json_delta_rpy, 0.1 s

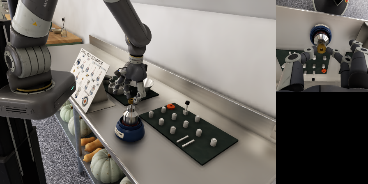R 413 165 199, -4 4 -100, -70 71 6, 26, tips 0 -27 175, 30 94 177, 0 22 177, -30 96 176. Base. Camera 489 -637 620, -6 90 -44, 99 9 6

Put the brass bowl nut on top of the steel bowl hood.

{"arm": {"position": {"x": -0.1, "y": -0.1, "z": -0.4}, "grip": 0.07}}
